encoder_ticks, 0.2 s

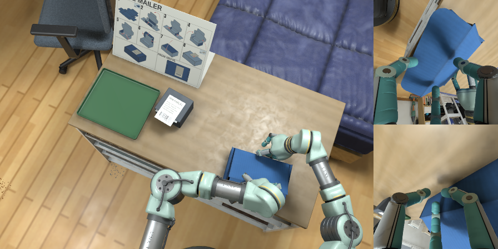R joints 79 22 -74 54 -113 92 -3, 659 -115 801, 6 42 -91, -99 -5 -9, 25, tips 0 -20 147, 18 11 147, -18 11 147. L joints 89 1 -80 96 115 -122 7, 488 -91 895, 29 -5 -96, 58 80 13, 77, tips 0 47 147, 41 -23 147, -40 -23 146. Torso joints 249. Base. Camera 267 112 2052, 33 7 -94, 19 -98 0
2942,2299,1204,2663,762,3095,2015,25,0,-20,147,18,11,147,-18,11,147,3059,2065,1143,3142,3353,660,2126,77,0,47,147,41,-23,147,-40,-23,146,249,0,0,2048

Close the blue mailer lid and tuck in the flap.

2941,2301,1205,2669,761,3095,2019,25,0,-20,146,18,10,147,-17,11,147,3050,2076,1121,3220,3270,666,2181,77,0,47,147,41,-23,147,-40,-24,146,249,0,0,2048
